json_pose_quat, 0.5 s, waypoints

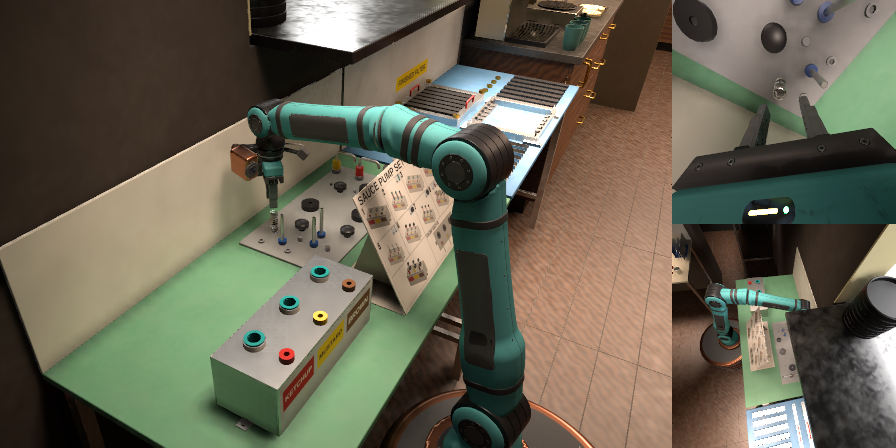R 745 -132 916, 0 1 -100, -71 70 0, 42. Base. Camera -27 892 1666, 41 -73 -54, -86 -51 3
{"arm": {"position": [0.745, -0.132, 0.916], "rotation": [0.002, -0.386, 0.923, 0.002], "gripper": 0.042}, "base": [0.000, 0.000, 0.000]}

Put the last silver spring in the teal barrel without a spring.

{"arm": {"position": [0.747, -0.140, 0.872], "rotation": [-0.002, -0.390, 0.921, 0.001]}}
